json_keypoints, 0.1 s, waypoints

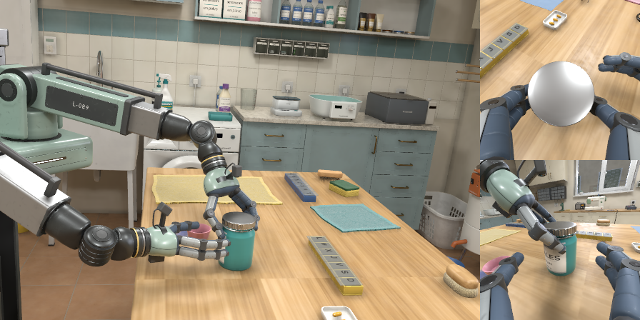R 615 238 85, 35 93 -10, 94 -35 0, 112, tips 0 -65 146, 12 64 146, -12 64 146. L 637 316 86, 62 -17 -77, -28 -96 0, 71, tips 0 46 145, 12 -42 147, -12 -43 147. Camera 1208 -517 522, -55 79 -26, 81 59 8
{"right": {"points": [573.1, 126.6, 97.8, 552.9, 261.4, 85.2, 676.7, 215.3, 85.4], "thumb": [0.0, -65.5, 145.7], "index": [11.5, 63.6, 146.3], "middle": [-11.5, 63.6, 146.3]}, "left": {"points": [563.5, 337.2, 178.3, 624.8, 272.4, 86.0, 650.0, 360.1, 86.2], "thumb": [0.0, 45.9, 145.3], "index": [11.5, -41.7, 146.7], "middle": [-11.5, -43.0, 146.7]}}

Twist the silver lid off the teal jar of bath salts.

{"right": {"points": [574.4, 127.6, 98.8, 553.4, 262.3, 84.6, 677.8, 216.7, 85.9], "thumb": [0.0, -65.4, 145.8], "index": [11.5, 64.5, 146.7], "middle": [-11.5, 64.5, 146.7]}, "left": {"points": [563.2, 337.2, 178.2, 622.4, 265.0, 85.9, 651.8, 367.4, 86.1], "thumb": [0.0, 55.9, 145.3], "index": [11.5, -53.8, 146.0], "middle": [-11.5, -54.0, 146.1]}}
